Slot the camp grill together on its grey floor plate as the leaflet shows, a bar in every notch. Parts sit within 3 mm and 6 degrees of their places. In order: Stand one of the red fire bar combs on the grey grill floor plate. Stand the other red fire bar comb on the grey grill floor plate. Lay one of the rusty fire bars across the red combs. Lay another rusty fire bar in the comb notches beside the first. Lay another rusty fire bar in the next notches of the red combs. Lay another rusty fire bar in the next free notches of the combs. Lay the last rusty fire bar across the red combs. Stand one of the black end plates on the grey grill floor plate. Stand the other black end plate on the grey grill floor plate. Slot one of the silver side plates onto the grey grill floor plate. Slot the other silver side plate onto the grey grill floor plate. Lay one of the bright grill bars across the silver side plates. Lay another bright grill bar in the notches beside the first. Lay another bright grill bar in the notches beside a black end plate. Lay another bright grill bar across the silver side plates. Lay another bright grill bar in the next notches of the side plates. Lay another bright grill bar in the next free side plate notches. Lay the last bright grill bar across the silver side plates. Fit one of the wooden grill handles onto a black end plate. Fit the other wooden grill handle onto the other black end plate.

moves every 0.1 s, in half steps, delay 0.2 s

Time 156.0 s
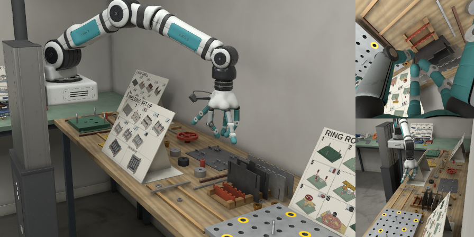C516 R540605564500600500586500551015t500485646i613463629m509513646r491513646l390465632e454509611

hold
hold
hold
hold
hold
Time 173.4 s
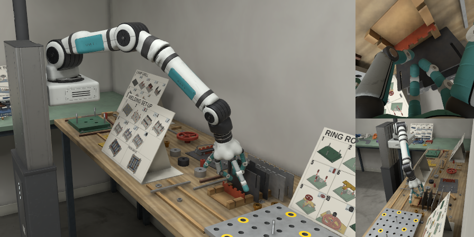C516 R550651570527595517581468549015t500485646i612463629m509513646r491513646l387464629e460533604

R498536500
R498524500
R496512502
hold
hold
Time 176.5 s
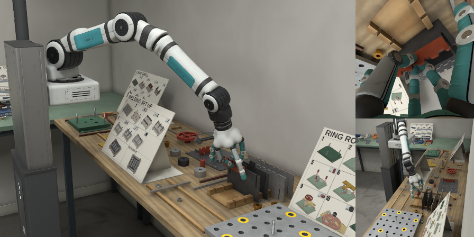C516 R550628576528595513585469542002t500493645i590471644m506507647r494507647l411471645e457516608

R499454575499536504500
R499464575499538506500
R499470575501536506500
R499470575501536504500
R497474573501538504500i499500501r510489492
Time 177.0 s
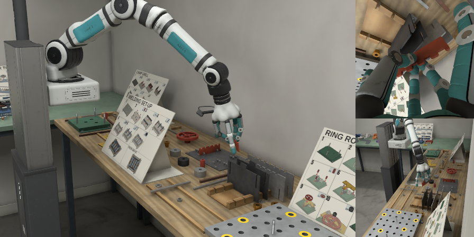C516 R551618594527596504595473515002t500493645i590471644m506507647r494507647l411471645e455501622

R499480575501538506500
R499488575501536506500
R499492575501536506500
R499496575501538504500
R499502575502538504500
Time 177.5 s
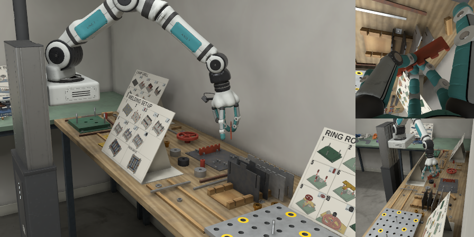C516 R552614616521598495595478478002t500493645i589471645m506507647r494507647l411471645e455496634

R497510573502538504500
R499514573503538506500
R499518575503538506500
R499522575502536504500
R499526573504536503500
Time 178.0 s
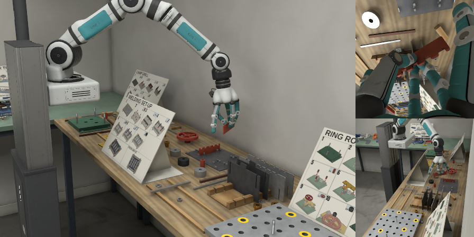C516 R552619636514598490582483445002t500493645i589471645m506507647r494507647l411471645e458499645

R499528571504538501500
R499542571504536501500
R500558566504532501500
R500574548502524502500
R498584529502516502500
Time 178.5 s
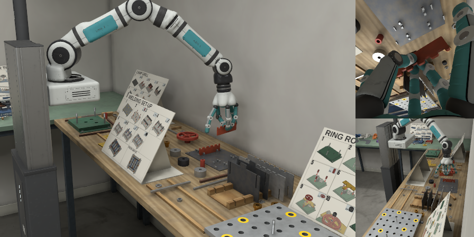C516 R553629653509599489562486423002t500493645i589471645m506507647r494507647l411471645e464508654

R498586512
R499580504
R498564500
R498544498
R498522498
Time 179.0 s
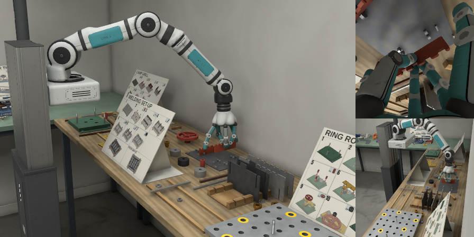C516 R553652657507599490557488419002t500493645i589471645m506507647r494507647l411471645e470523657

hold
R496498501500502500500
hold
R498496500
hold
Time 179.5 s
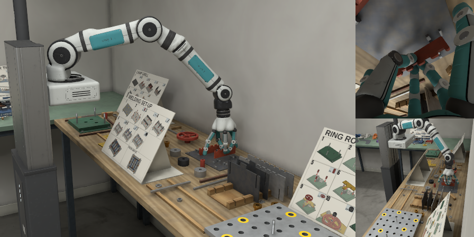C516 R553654657507599490556488418002t500493645i589471645m506507647r494507647l411471645e471525657

hold
hold
R498496498
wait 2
R498498498
hold
R500500498500500498500
R500504498498500498500
R498508498496500499500
R498508500
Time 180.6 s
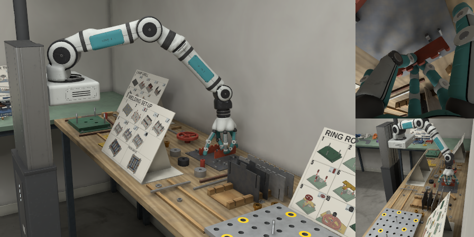C516 R553655657508599489556487418002t500493645i589471645m506507647r494507647l411471645e471526656

R498508500
R498508500
R498508500
R498508500
R498508500
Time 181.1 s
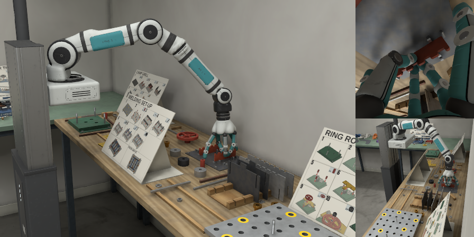C516 R553658657508599488556485418002t500493645i589471645m506507647r494507647l411471645e472528657

R498508500
R498506498
hold
hold
R498498500t499514491r509490492
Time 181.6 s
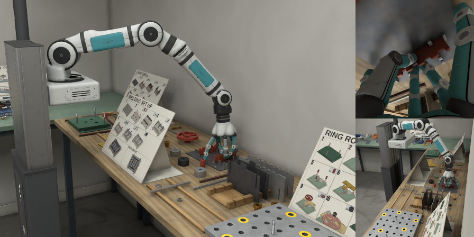C516 R553660657508599488556485418001t500493645i589471645m506507647r494507647l411471645e472530657

hold
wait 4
Rt500508496m495493495r505494496
R498496498t500501500m499499500r501499500
Rt500499500m500501500r500501500
R498496498r500500499
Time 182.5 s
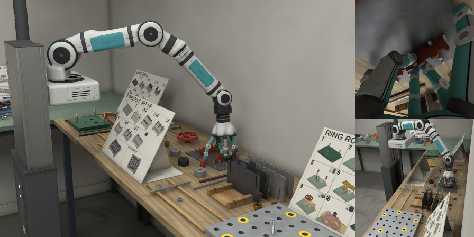C516 R553660657508599488556485418003t500492646i589471645m506508648r493508648l411471645e472530657

Rt500500499m500500499r500500499
R498494500t500499499m500501499r500501499
R498492500t500496499i502500499m502503499r498503499l498499499
R498490500t500493500i512496493m502504499r498504499l489496494
R498486500t500495501i516495490l487496492
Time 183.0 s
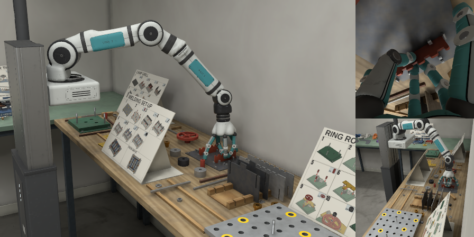C516 R553659657508599488556485418009t500488645i590471645m508510647r492510647l410471644e472529657

R498482500t500498501i515495490m501502500r499502500l484495490
R498480498i512496491
R498480498i509497493l492497494
Rl494498495
Rl495498496
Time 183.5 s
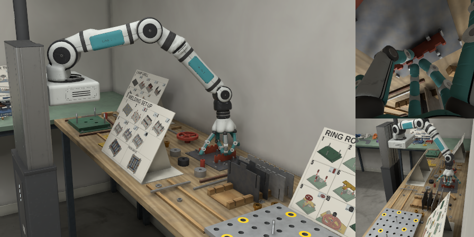C516 R553655657508599488556485418015t500485646i610464632m509513647r491513647l392465634e471526657

Ri501500499
R498498500
R498494500
R498478500i502499498
R498460500
R498436498i502499498
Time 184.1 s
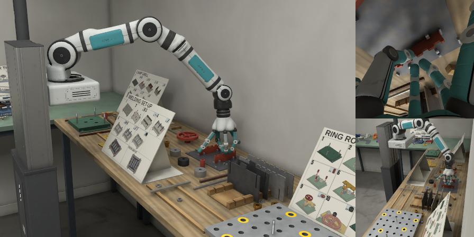C516 R553654657508599488556485418015t500485646i611464631m509513647r491513647l387463629e471524657

R495420495t500498500m501501500r499501500
R489414475502500502500
R484420454504502503500
R479442426507504505500
R473466411509504505500
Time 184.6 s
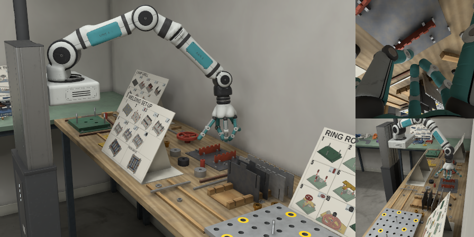C516 R552635653508599489556486418018t500483646i613463629m510514647r490513647l387463629e465510653

R470482403509502505500
R470486403507502507500
R470488409507504507500
R474490421507504505500
R478492438504502503500
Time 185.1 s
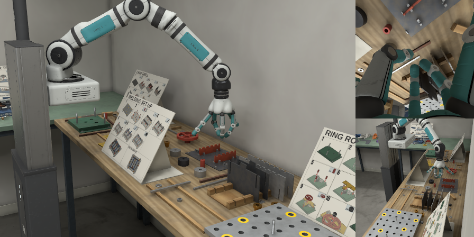C516 R543628627502600497554496416018t500483646i613463629m510514647r490514647l387463629e461504639

R485494458502502502500
R491494479
R495496495500500500500
hold
hold
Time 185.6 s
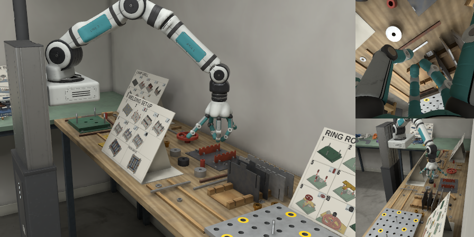C516 R540627617500600500553500415018t500483646i613463629m510514647r490514647l387463629e460503634

R498498500
hold
R498506498
R499522496
R503542492
R504560485500502500500
R502574486
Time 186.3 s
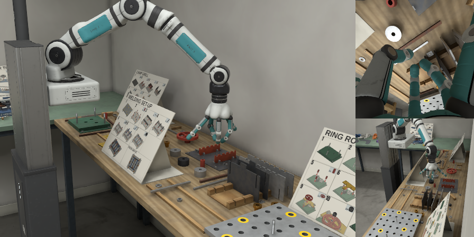C516 R541630616500600500553500415018t500483646i613463629m510514647r490514647l387463629e462506633

R502582488
R501584492
R498582496
R498570500
R498556500
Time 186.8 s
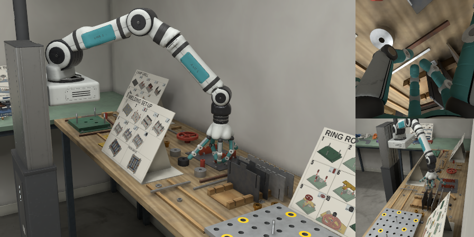C516 R542654613500600500552500415018t500483646i613463629m510514647r490514647l387463629e468523630

R498540500
R496528501
R498516500
hold
R496506501t500503500m498498500r502498500
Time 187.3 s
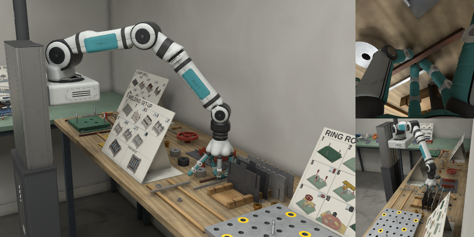C516 R542664613500600500552500415018t500483646i613463629m510513646r489513646l387463629e471531630

Rt500504500m497497500r503497500
Rm497496500
Rt500504500m498496500r503497500
Rt500499500m497496500r503497500
Rt500500499m500499500r501500500
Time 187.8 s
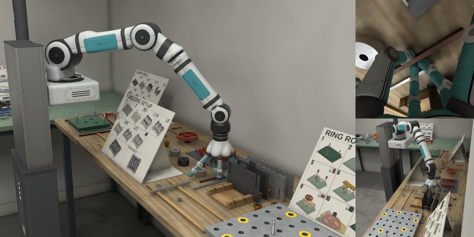C516 R542664613500600500552499415010t500486646i613463629m507510647r492510647l387463629e471531630

Rt500508496i498501502m496494496r505495496l501501501
Rt500518490i495502504m492489492r509490492l504502504
Rt500522486i493502506m489485488r511486488l506502505
Ri494502505l506502505
Ri494502505r510485489l506502505
Ri494502505l506502505
